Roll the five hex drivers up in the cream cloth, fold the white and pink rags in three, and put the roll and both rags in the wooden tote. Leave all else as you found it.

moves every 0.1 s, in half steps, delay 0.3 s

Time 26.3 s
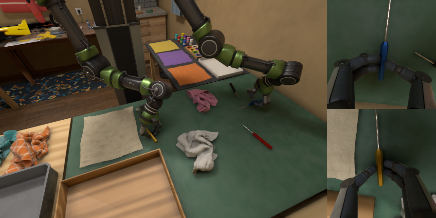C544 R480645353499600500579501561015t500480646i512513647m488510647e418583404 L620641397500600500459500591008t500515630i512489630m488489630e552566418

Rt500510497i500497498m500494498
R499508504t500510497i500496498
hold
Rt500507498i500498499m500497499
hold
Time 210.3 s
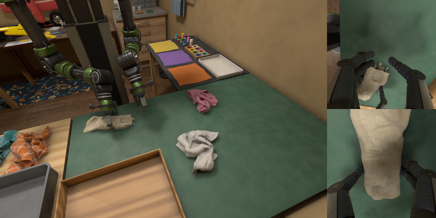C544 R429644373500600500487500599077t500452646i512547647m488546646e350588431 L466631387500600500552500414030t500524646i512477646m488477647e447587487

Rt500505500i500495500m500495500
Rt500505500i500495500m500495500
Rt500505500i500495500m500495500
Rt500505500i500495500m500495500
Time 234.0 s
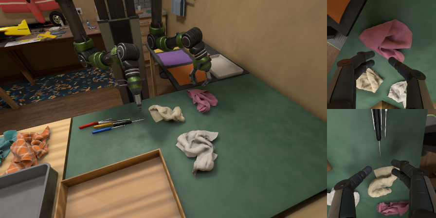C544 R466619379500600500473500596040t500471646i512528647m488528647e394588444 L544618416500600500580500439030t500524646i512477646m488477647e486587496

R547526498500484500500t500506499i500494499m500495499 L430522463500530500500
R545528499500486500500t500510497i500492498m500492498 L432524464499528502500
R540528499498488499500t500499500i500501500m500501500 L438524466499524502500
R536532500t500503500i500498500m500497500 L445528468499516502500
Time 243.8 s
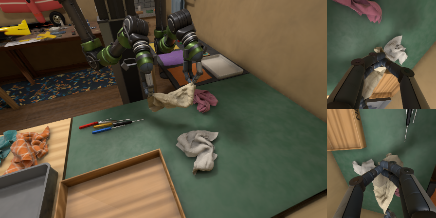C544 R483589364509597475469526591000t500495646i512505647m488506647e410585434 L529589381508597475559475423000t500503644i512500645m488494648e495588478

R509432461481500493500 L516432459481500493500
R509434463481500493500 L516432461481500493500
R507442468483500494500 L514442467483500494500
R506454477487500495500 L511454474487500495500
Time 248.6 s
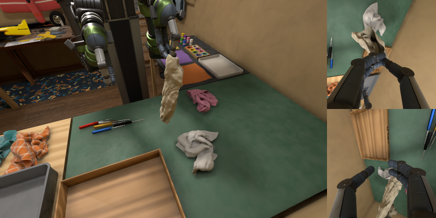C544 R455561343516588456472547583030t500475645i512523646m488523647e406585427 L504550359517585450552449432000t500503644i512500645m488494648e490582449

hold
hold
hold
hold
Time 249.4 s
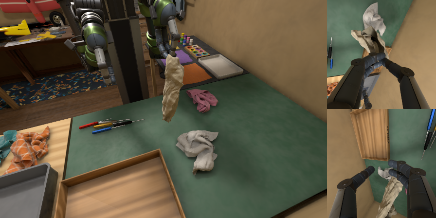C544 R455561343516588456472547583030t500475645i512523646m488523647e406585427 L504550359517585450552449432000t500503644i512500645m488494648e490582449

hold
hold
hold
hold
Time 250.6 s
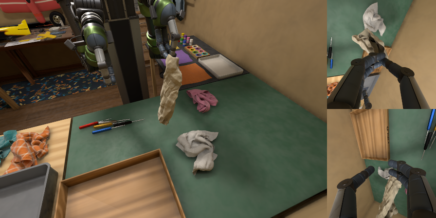C544 R455561343516588456472547583030t500475645i512523646m488523647e406585427 L504550359517585450552449432000t500503644i512500645m488494648e490582449

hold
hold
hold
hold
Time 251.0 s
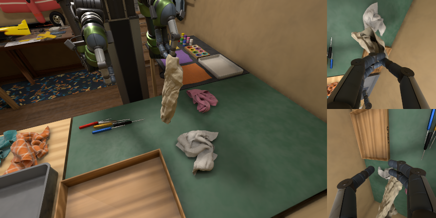C544 R455561343516588456472547583030t500475645i512523646m488523647e406585427 L504550359517585450552449432000t500503644i512500645m488494648e490582449

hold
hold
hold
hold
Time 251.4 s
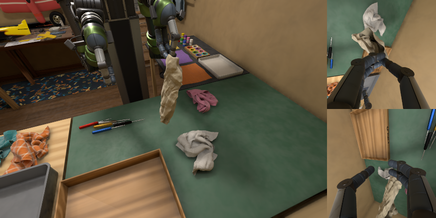C544 R455561343516588456472547583030t500475645i512523646m488523647e406585427 L504550359517585450552449432000t500503644i512500645m488494648e490582449

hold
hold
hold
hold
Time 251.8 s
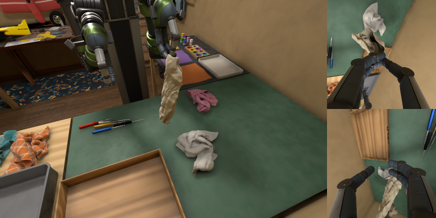C544 R455561343516588456472547583030t500475645i512523646m488523647e406585427 L504550359517585450552449432000t500503644i512500645m488494648e490582449

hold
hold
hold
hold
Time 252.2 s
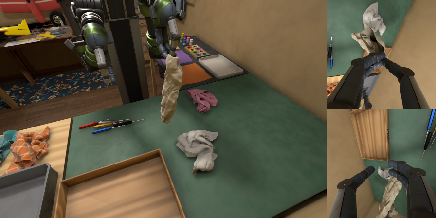C544 R455561343516588456472547583030t500475645i512523646m488523647e406585427 L504550359517585450552449432000t500503644i512500645m488494648e490582449

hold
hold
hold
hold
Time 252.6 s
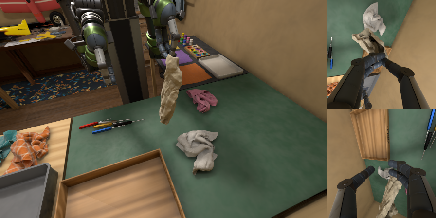C544 R455561343516588456472547583030t500475645i512523646m488523647e406585427 L504550359517585450552449432000t500503644i512500645m488494648e490582449

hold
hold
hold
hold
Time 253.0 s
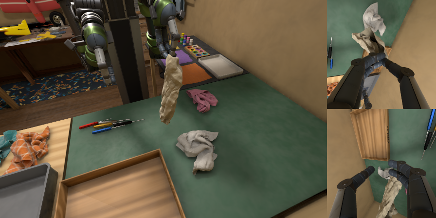C544 R455561343516588456472547583030t500475645i512523646m488523647e406585427 L504550359517585450552449432000t500503644i512500645m488494648e490582449

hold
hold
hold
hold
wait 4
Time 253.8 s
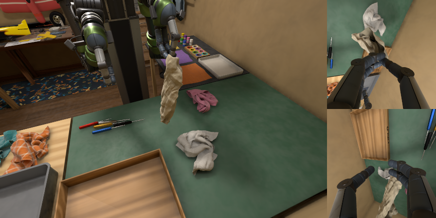C544 R455561343516588456472547583030t500475645i512523646m488523647e406585427 L504550359517585450552449432000t500503644i512500645m488494648e490582449

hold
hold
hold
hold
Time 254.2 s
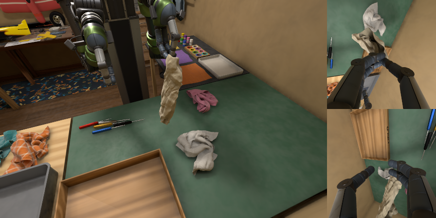C544 R455561343516588456472547583030t500475645i512523646m488523647e406585427 L504550359517585450552449432000t500503644i512500645m488494648e490582449

R495512507504500501500t500504500i500496500m500496500 L491514501502500501500
R492526512508500503500t500507498i500495499m500495499 L481530500506500502500
R485548518511500504500t500503500i500498500m500497500 L469554498511498504500
R479564524515500505500t500507498i500495499m500494499 L459570496514498507500
R476574527517500506500t500514495i500489497m500488496 L451582494518496508500
R475578529519500507500t500502500i500499500m500498500 L451586494518496508500
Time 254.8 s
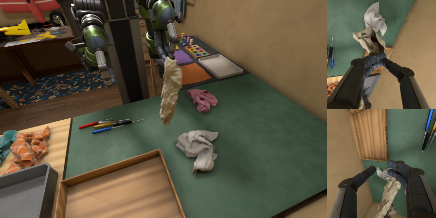C544 R454564344515589458471545585023t500480645i512520646m488520646e405585428 L502553359516586451553451431000t500503644i512500645m488494648e490582450

R477576528519500507500t500495502i500503501m500504501 L466586499518496508500
R482576528519500507500i500506502 L489584507518496508500
R487572525519500507500t500495502 L520578515518496508500
R493568525519500507500 L545574522516496508500
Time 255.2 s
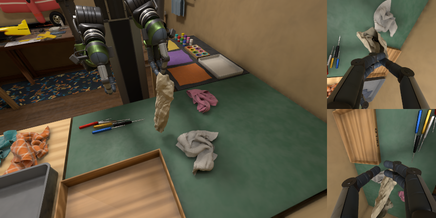C544 R451576348512593466470536588009t500487643i512514645m488513645e400587433 L495566358513591460556460428000t500503644i512500645m488494648e489583453

R496568524519500507500 L560570527516496508500
R498566523519500507500 L566570529517496506500
R497566522519500507500 L566570529517496506500
R497564522519500507500 L567570528517496506500
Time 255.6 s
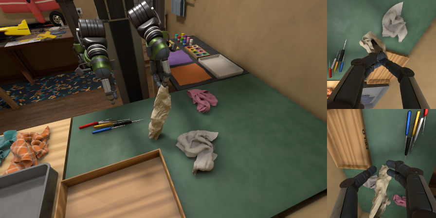C544 R448588352508597477469525592021t500480646i512519646m488519646e396588438 L498579360510595470560470425000t500503644i512500645m488494648e490585457

R499560521517500506500 L567572528516494508500
R502552518513500505500 L568572530515494505500
R508542513509500503500 L570572531515494505500
R511532510508500503500 L569572533515494505500
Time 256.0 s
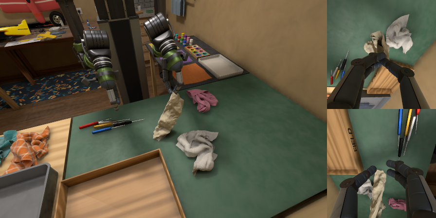C544 R448599356504599487468513594022t500480646i512519646m488519646e395588440 L509591365507598480562480424000t500503644i512500645m488494648e494586462

R513526507506500502500 L569572533515492505500
R513524507506500502500 L569574533513492505500
R513524505 L569576533513492505500
R513524507504500501500 L569574533513492505500
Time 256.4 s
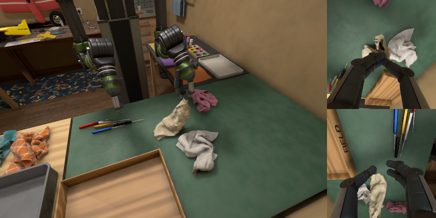C544 R449606358502600493468507594022t500480646i512519646m488519646e394588441 L520603370504599489565489425000t500503644i512500645m488494648e496587466

R514522507504500501500 L568572530511494504500
R514524507506500502500 L564568529509496503500
R515524505 L560566527
R513524505506500502500 L557560526502498501500
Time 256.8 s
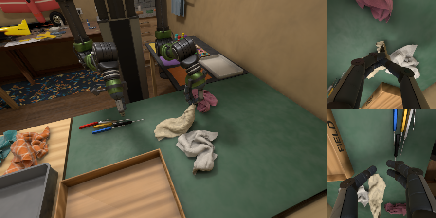C544 R451610359501600496468504595022t500480646i512519646m488519646e395588440 L531616375501600497569497428000t500503644i512500645m488494648e497587469

R511520506 L547550523
R507514505 L536538519
R505508504 L521522512
R501504503
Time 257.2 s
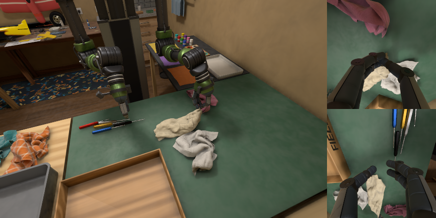C544 R454614359500600499468501595022t500480646i512519646m488519646e396588439 L542627379499600500570501429000t500503644i512500645m488494648e499587471

hold
L499500502
hold
hold
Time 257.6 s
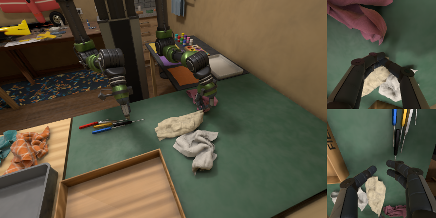C544 R455616360500600500468500595022t500480646i512519646m488519646e396588439 L545631381500600500570500429000t500503644i512500645m488494648e499588472

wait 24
R512506496
R527514488500502500500
R552526480
R567534472
R579540468500502500500
R581542467500504500500
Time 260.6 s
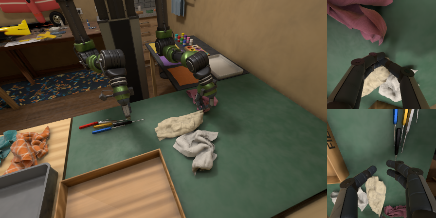C544 R456617359500600500468500595022t500480646i512519646m488519646e397588438 L545631381500600500570500429000t500503644i512500645m488494648e499588472

R584544466
R581544467
R575542467499502497500
R568542469499502497500
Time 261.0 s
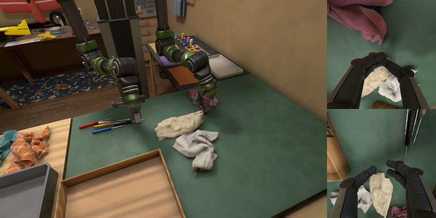C544 R468623354499600500469500595022t500480646i512519646m488519646e404586432 L545631381500600500570500429000t500503644i512500645m488494648e499588472

R555542469
R546540472
R534534476
R526524481
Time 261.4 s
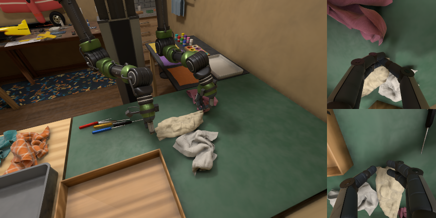C544 R481631348500600500471500596022t500480646i512519646m488519646e414582424 L545631381500600500570500429000t500503644i512500645m488494648e499588472

R514514490
R506506496
hold
hold
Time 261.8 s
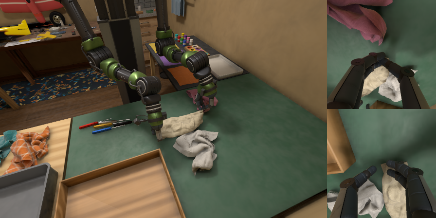C544 R488637344500600500471500596022t500480646i512519646m488519646e419579419 L545631381500600500570500429000t500503644i512500645m488494648e499588472

hold
hold
R497492509 L498490495
R493484519 L498480489
R488472534 L497466478
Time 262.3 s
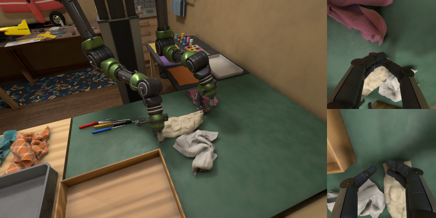C544 R489638343500600500471500596022t500480646i512519646m488519646e420579419 L545631381500600500570500429000t500503644i512500645m488494648e499588472

R485466548 L495458471500502500500
R487466557 L495452465
R489472562 L494448462
R494482566 L494450462500502500500
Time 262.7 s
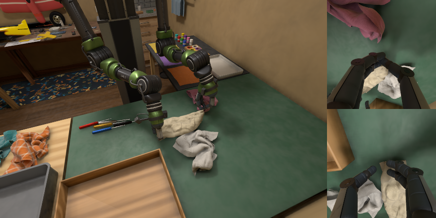C544 R488635346500600500471500596022t500480646i512519646m488519646e419580421 L545628379500600500570500429000t500503644i512500645m488494648e499587470

R496490571 L495452460500504500500
R500496574 L493456459
R501498575 L493460459500504500500
R501498575 L492462457500504500500
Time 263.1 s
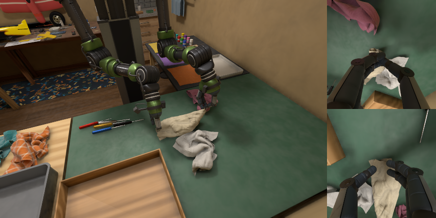C544 R487631356500600500471501596022t500480646i512519646m488519646e415583427 L545620373500600500569500428000t500503644i512500645m488494648e502586464

R502498573 L493464459500504500500
R502498562 L494468464
R500500549 L493474470498502499500
R500500532 L495484483
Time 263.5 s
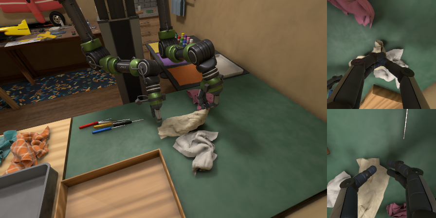C544 R487631368500600500471501596022t500480646i512519646m488519646e411585433 L544613365500600500568501426000t500503644i512500645m488494648e504584457

L496490492
hold
hold
hold
